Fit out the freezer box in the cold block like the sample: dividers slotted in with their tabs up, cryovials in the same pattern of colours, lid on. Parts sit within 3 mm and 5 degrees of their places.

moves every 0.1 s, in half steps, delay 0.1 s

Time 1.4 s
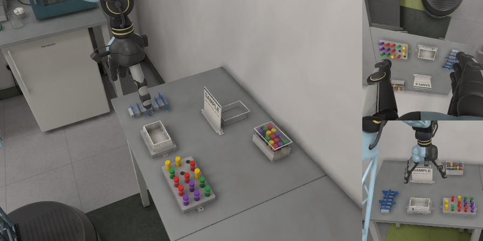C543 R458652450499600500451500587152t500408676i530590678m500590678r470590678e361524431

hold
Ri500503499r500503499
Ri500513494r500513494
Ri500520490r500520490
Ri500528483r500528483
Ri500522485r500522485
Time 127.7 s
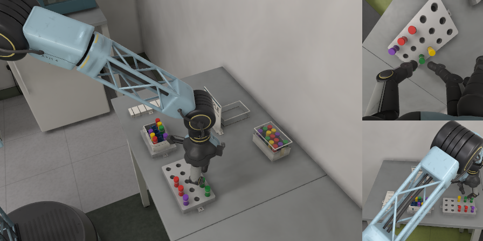C543 R508709409502600505538494592024t500475676i530624657m500522679r470621660e413573400

R498530500
R500528500
R500518500
hold
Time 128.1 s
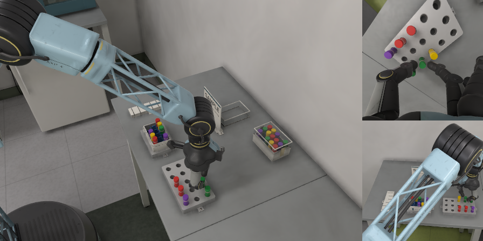C543 R508715409502600505538494592024t500475676i530624657m500522679r470621660e415576400

hold
Rt500502500m500497500r500503497
Rt500505500m500494500
Rt500505500m500494500
Rt500505500m500494500
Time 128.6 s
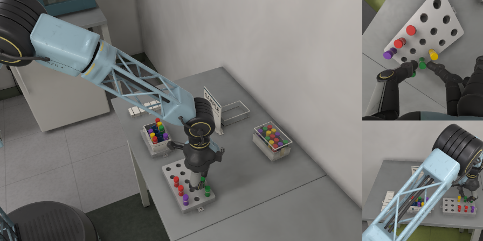C543 R508715409502600505538494592020t500477676i530624657m500520679r470621661e415576400

Rt500501500m500498499
Rt500503498i500498502m500493497r500503497
Rt500506497i500493506m500489495r500499500
Rt500508497i500493506m500487495r500495504
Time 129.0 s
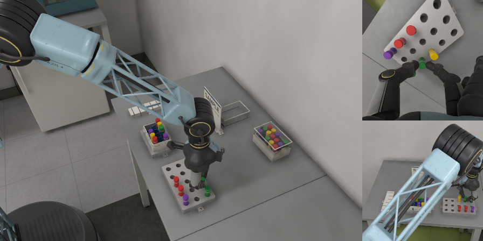C543 R508715409502600505538494592015t500479676i530624657m500517679r470620661e415576400

Ri500492506r500494505
R500488500i500492506r500495504
R500472500i500492506r500496502
R500444500i500492505r500497502
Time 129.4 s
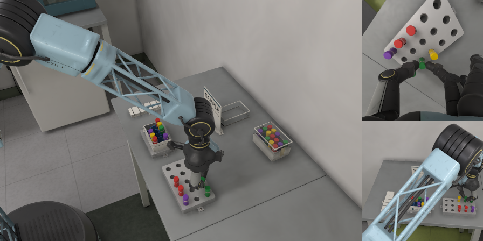C543 R508715409502600505538494592013t500480676i530615665m500516678r470612667e415576400

R498424502i500492505r500498501
R486414518500506500500i500492505
R471418538500514502500i500492505
R452444565500522502500i500493504
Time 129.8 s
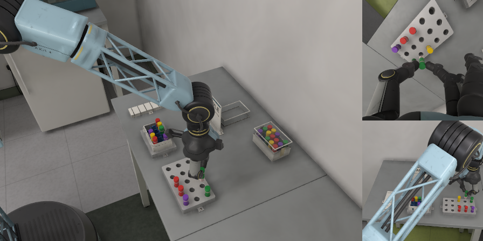C543 R507701410503600505540494592013t500480676i530605671m500516678r470604673e410567402

R440476582500528500500
R431498592500530502500
R431500592500532502500e471456556
R431500592500532502500i500498501e471458556
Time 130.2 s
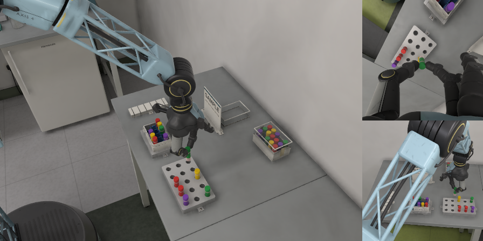C543 R495694425503600505556494583013t500480676i530599675m500516678r470603673e402554412

R431498592500530500500e470460560
R431498592500530500500
R429500592500532502500
R431500592500532502500
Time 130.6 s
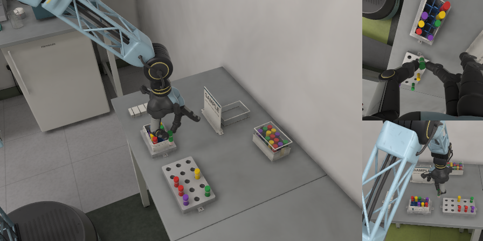C543 R481694445505600503573494568013t500480676i530597676m500516678r470603673e395546425

R432500594500530502500
R431498590500530502500
R435502585502528500500
R450508567502522500500
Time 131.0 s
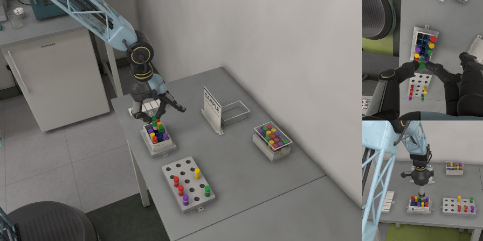C543 R466694464505600502587495549013t500480676i530597676m500516678r470603673e389540440

R468516545500514502500
R486512520500508502500
R495506507
hold
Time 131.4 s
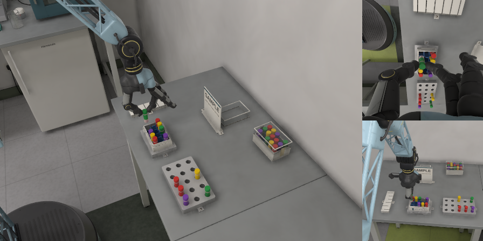C543 R459696474505600502592495538013t500480676i530597676m500516678r470603673e386538447

hold
R500516500
R500534500
R500550500500498502500
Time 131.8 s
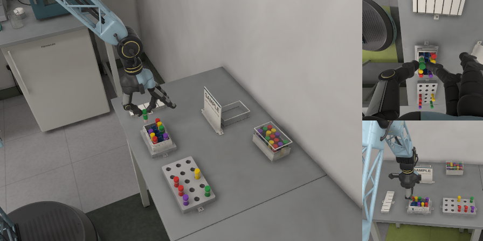C543 R458698474505600502592495538013t500480676i530597676m500516678r470603673e388540448

R502556502
R500550500
R500538500498500500500
R498522500
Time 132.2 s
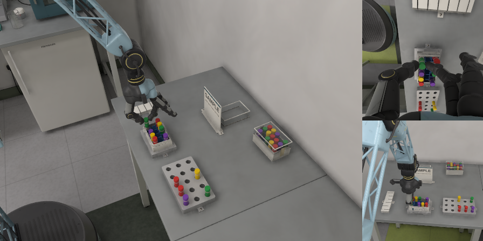C543 R459708474504600502592496538013t500480676i530597676m500516678r470603673e394545449

hold
R500500500
hold
Rt500506498m500492497r500504498
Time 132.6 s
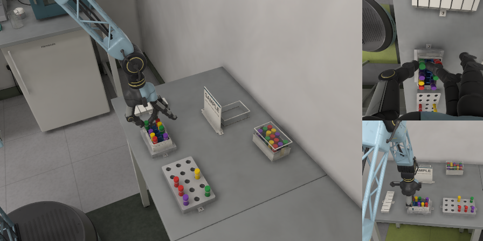C543 R459711474504600501592496538013t500480676i530597676m500516678r470603673e396546450

Rt500502499m500497499r500501499
Rt500499500m500501500r500499500
Rr500499501
Rt500499500r500496502
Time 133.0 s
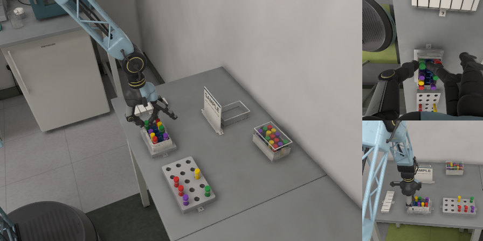C543 R459711474504600501592496538015t500479676i530597676m500517678r470603673e396546450

Rt500499500m500501500
Rt500496500i500503498m500504500r500501500
Rt500496500m500505500r500502499
Rt500497500i500509495r500507496
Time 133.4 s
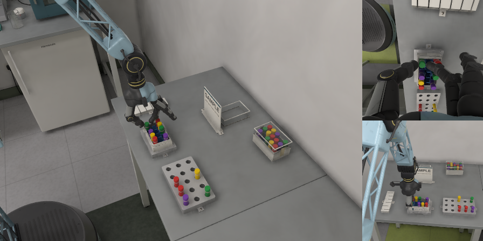C543 R459711474504600501592496538020t500477676i530598675m500520678r470602674e396546450

Rt500499500i500515491m500502500r500514490
Ri500518488r500513491
Ri500516489r500512491
Ri500511491r500511491
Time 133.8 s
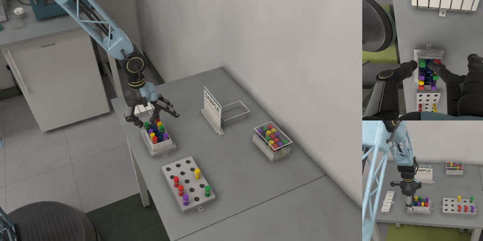C543 R459711474504600501592496538025t500475676i530615665m500523678r470614665e396546450

Ri500507494
hold
R500496500r500503498
R500480500
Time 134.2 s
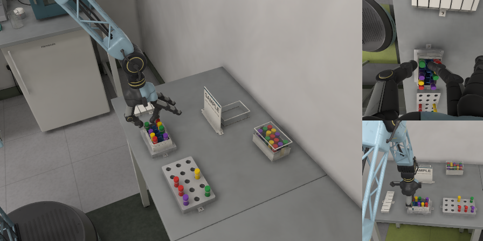C543 R459711474504600501592496538025t500475676i530624658m500523678r470623658e396546450

R501464496
R510464472500492500500
R523476447500484500500
R536490419500478502500r500502498
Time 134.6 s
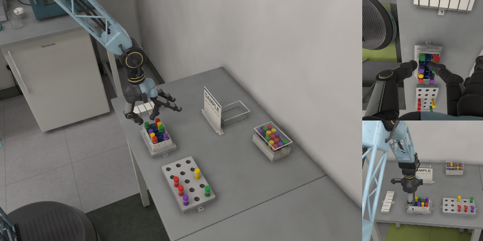C543 R460705471504600501591496542025t500475676i530624657m500523678r470623658e393543448

R542496406502476500500
R543500400502474500500
R543500398500472500500
R543500400500472500500
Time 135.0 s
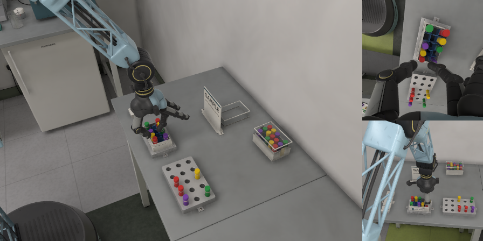C543 R469704451503600503582496558025t500475676i530624657m500523678r470623659e395545434

R543500400500472498500e512522420
R543500398500474498500
R543500398500474498500
R543500400500474498500
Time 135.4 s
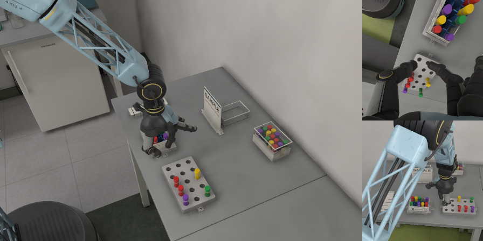C543 R478704430503600504568495573025t500475676i530624657m500523678r470623659e398550417

R543500400500472500500
R543500400500472500500
R543502400500474498500
R542506404500474498500
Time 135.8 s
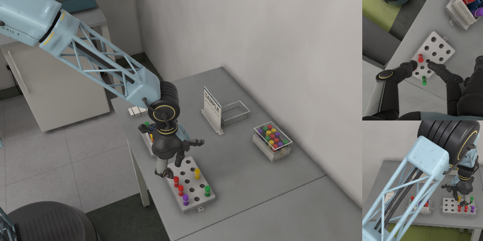C543 R487704409502600505552495585025t500475676i530624657m500523678r470623659e400556402

R537510412500476498500
R526522438500484498500
R514530468500492498500
R505522489
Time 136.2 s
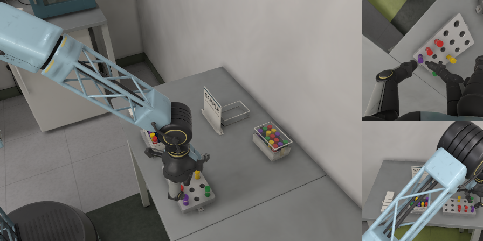C543 R494708393502600505539494592025t500475676i530624657m500523678r470623659e403566389

R502508498
hold
hold
hold
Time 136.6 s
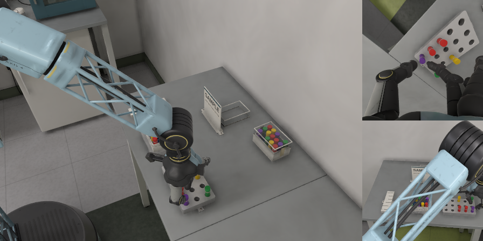C543 R494709392502600505538494592025t500475676i530624657m500523678r470623659e404567389

hold
R500512502
R500526502
R500534502
R498528500
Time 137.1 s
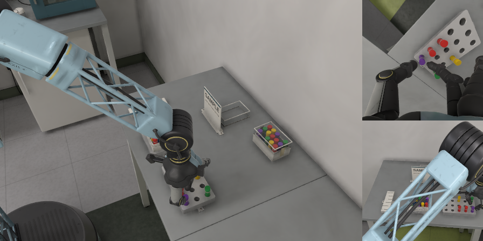C543 R494712393502600505538494592025t500475676i530624657m500523678r470623659e405568389

R498516500
hold
hold
Rt500502500m500498500r500502498
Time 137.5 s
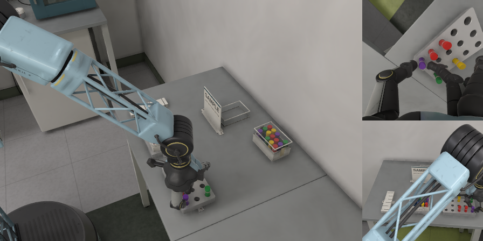C543 R494715393502600505538494592025t500475676i530624657m500523678r470623659e406570389

Rt500505500m500494500
hold
Rt500505500m500494500
Rt500505500m500494500
Rt500501499m500496498
Rt500504498i500497503m500492496r500501499
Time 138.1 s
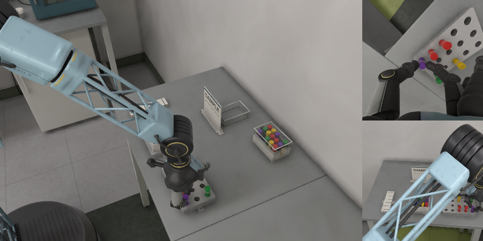C543 R494715393502600505538494592015t500479676i530624657m500517679r470622659e406570389

Rt500507497i500493506m500488495r500496503
R500498500r500492506
R500486500t500508497i500492506r500492506
R500470500i500492506m500489496r500495504
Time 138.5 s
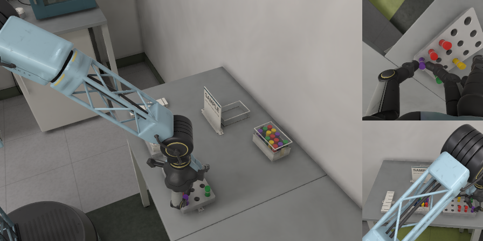C543 R494715393502600505538494592013t500480676i530619662m500516678r470615665e406570389

R500446500i500492506r500499501
R501426504500498500500i500492505
R493414521500494502500i500492505r500499500
R485418542500488502500i500492505
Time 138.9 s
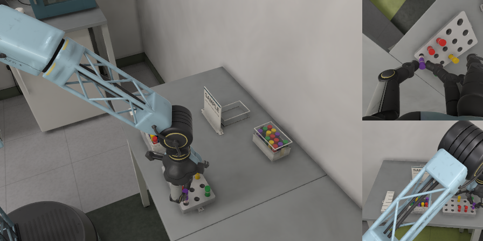C543 R494705393503600505538494592013t500480675i530610669m500516678r470609670e402564390

R475446570500482500500i500492505e473458524
R468476591500476500500e483468526
R463496602500472502500e492476531
R465500603500472500500e495480535
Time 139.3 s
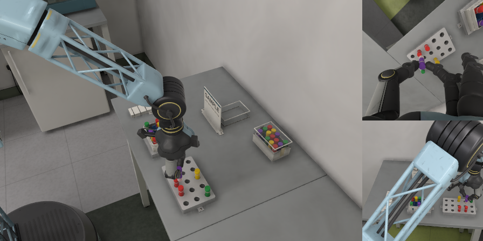C543 R489694406502600505526495596013t500480675i530600674m500516678r470602674e396555395

R463500604500472500500
R461498604500472500500
R463498604500472502500
R463500604500472502500
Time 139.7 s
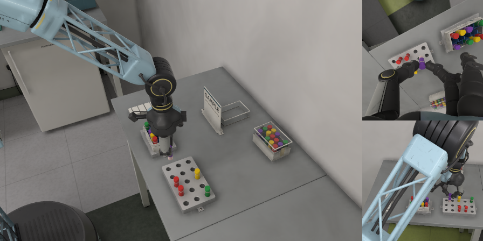C543 R481694427501600505506495600013t500480675i530599675m500516678r470602674e395551403

R463500602502472502500
R461500602502472500500
R461500604500472500500
R463500604500474500500
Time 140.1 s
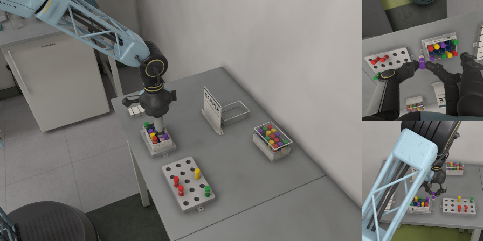C543 R473694449499600505486495599013t500480675i530599675m500516678r470602674e395548411

R465500601502474500500
R466502593502474502500e510502529
R473510570500480502500e513508522
R484516546500488500500e514510516
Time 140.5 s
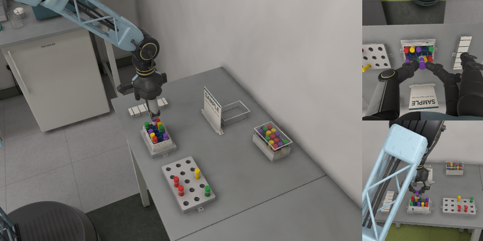C543 R466694470498600505467495594013t500480675i530599675m500516678r470602674e396547420

R493512521
hold
hold
R500518500
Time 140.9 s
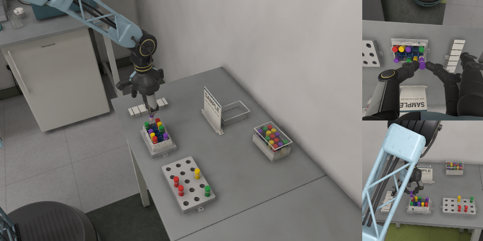C543 R464696476498600505462495592013t500480675i530599675m500516678r470602674e398548422

R500538500
R500556500
R500560500498500500500
R498556498
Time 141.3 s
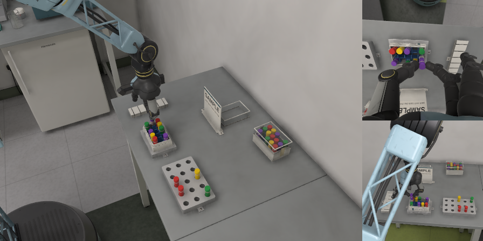C543 R464703476498600505462495592013t500480675i530599675m500516678r470602674e402552423

R498544502
R498524498
hold
hold
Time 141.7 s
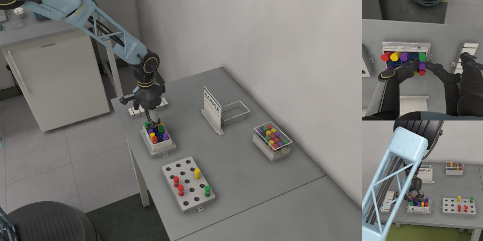C543 R464712476498600504462495592013t500480675i530599675m500516678r470602674e406557425

hold
Rt500506498m500492497r500505497
R500500500t500502499m500497499r500502499
Rt500499500m500501500r500501500
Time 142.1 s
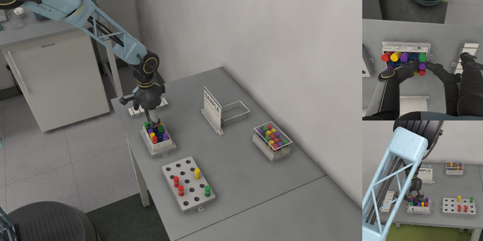C543 R463712476498600504462496592013t500480675i530599675m500516678r470603674e406556425

Rr500499501
Rt500499500
Rt500499500m500501500
Rt500496500i500505497m500504500r500504498
